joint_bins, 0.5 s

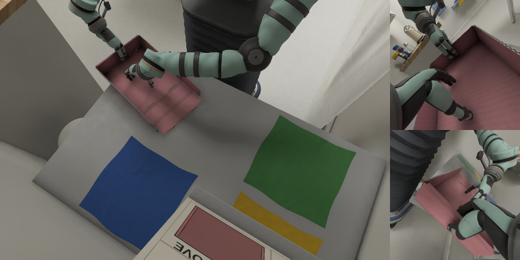R joints 1 44 -7 103 102 -89 -38, 347 -299 828, 0 0 -100, 27 96 0, 4, tips 13 34 102, 18 50 105, 3 51 105. L joints 53 2 -63 65 76 -59 -10, 401 -161 821, 0 0 -100, -7 100 0, 71, tips 13 0 105, 18 -82 105, 3 -85 106. Torso joints 314. Base. Camera 718 282 1598, -30 -21 -93, -51 86 -3

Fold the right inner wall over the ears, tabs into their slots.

135 126 122 126 128 126 129 1 127 123 131 128 129 128 128 129 128 134 142 132 156 135 110 147 190 128 126 127 128 135 128 128 134 128 128 128 128 128
